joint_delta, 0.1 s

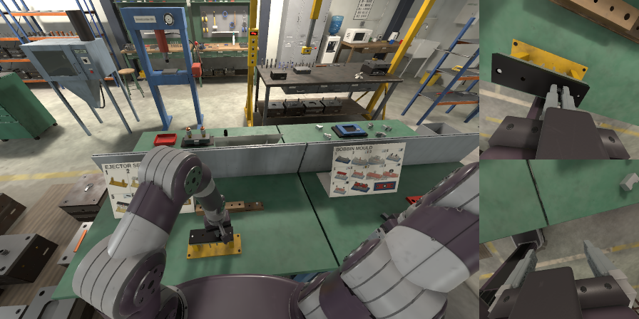R joints 60 12 24 103 0 40 -60, 239 -500 258, 0 0 -100, 0 -100 0, 94. L joints -22 15 37 113 1 14 35, 333 75 151, 1 -1 -100, 24 -97 1, 11. Torso joints 830. Base. Camera 25 -4 861, 72 -1 -69, -2 -100 0

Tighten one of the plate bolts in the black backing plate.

R500498500502500499500500 L500500501499491502209489
